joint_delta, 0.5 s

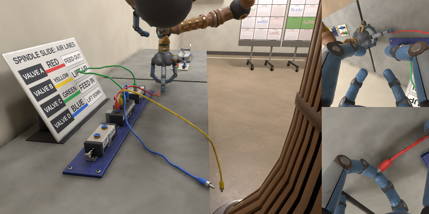R joints 81 53 -107 96 51 -79 17, 559 -449 19, 0 0 -100, 99 13 0, 0, tips 0 -9 162, 124 0 173, 0 9 162, -124 0 173. L joints 27 55 -80 110 73 -72 17, 553 -185 331, -7 -64 -77, -55 66 -51, 60, tips 0 40 179, 40 0 179, 0 -39 179, -40 0 179. Torso joints 555. Base. Camera 359 855 414, 15 -91 -38, -99 -16 0

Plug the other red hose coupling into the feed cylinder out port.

R521536550583562433519500t500513489i493500504m500480483r508500504 L500500499500500500500501t500500500i500500500m500500500r500500500 B500500500
